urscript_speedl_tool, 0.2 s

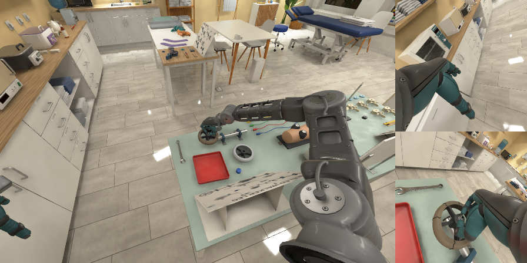R 64 674 612, 0 100 -1, -77 1 64, 9, tips 18 30 106, 18 64 108, 7 44 69, -10 40 62. L -409 375 91, 0 100 0, 86 0 -51, 96, tips 15 12 123, 21 -106 124, 4 -106 125, -13 -107 122. Head -60 47. Camera 766, 0 73 68, 100 0 0

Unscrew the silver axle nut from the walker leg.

speedl(in_tool([-0.003, -0.004, 0.001, 0.03, -0.02, 0.80]), a=5) # right
rq_move(232) # right
set_thumb([0.000, 0.000, 0.000]) # right
set_index([0.000, 0.000, 0.000]) # right
set_middle([0.000, -0.001, 0.013]) # right
set_ring([0.000, 0.000, 0.010]) # right
speedl(in_tool([0.000, 0.000, 0.000, 0.00, 0.00, 0.00]), a=5) # left
rq_move(0) # left
set_thumb([0.000, 0.000, 0.000]) # left
set_index([0.000, 0.000, 0.000]) # left
set_middle([0.000, 0.000, 0.000]) # left
set_ring([0.000, 0.000, 0.000]) # left
set_head([0.00, 0.00])
